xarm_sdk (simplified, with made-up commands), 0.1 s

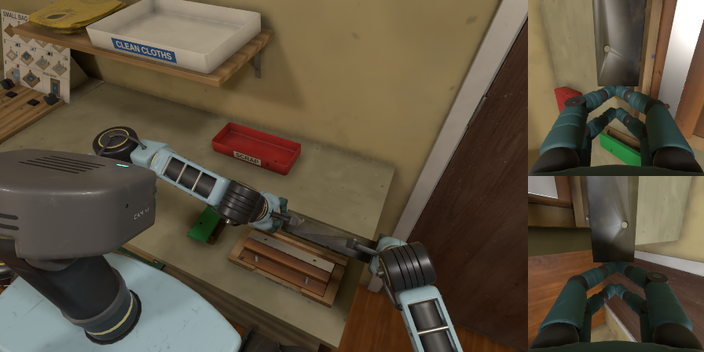R 434 -327 884, 58 6 -81, 82 -4 58, 0, tips 18 -4 130, 19 6 131, -19 4 130, -19 -6 130. L 448 -59 883, 57 -11 -82, -82 4 -58, 0, tips 18 5 130, 19 -6 131, -19 -5 130, -19 5 130. Base. Camera -8 -245 1538, 63 29 -72, 40 -91 -2
right.set_servo_cartesian([434.1, -327.3, 883.5, 144.8, -4.1, 89.9])
right.set_gripper_position(0)
right.move_thumb(17.7, -4.1, 130.5)
right.move_index(18.6, 6.1, 130.8)
right.move_middle(-18.6, 4.1, 130.0)
right.move_ring(-18.6, -6.1, 130.1)
left.set_servo_cartesian([447.9, -58.7, 883.3, -144.8, -3.5, -95.6])
left.set_gripper_position(0)
left.move_thumb(17.9, 4.6, 130.4)
left.move_index(18.6, -5.5, 130.7)
left.move_middle(-18.6, -5.2, 130.2)
left.move_ring(-18.6, 5.2, 129.9)
base.move(0.0, 0.0, 0.0)

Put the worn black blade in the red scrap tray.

right.set_servo_cartesian([434.2, -323.5, 883.0, 144.8, -4.3, 90.3])
right.set_gripper_position(2)
right.move_thumb(18.1, 11.7, 122.1)
right.move_index(18.6, -18.0, 116.3)
right.move_middle(-18.6, -18.0, 116.8)
right.move_ring(-18.6, 16.7, 117.0)
left.set_servo_cartesian([447.2, -61.8, 884.1, -144.7, -3.9, -96.0])
left.move_thumb(18.1, -11.1, 121.8)
left.move_index(18.6, 18.3, 116.9)
left.move_middle(-18.6, 16.0, 117.5)
left.move_ring(-18.6, -15.8, 117.3)
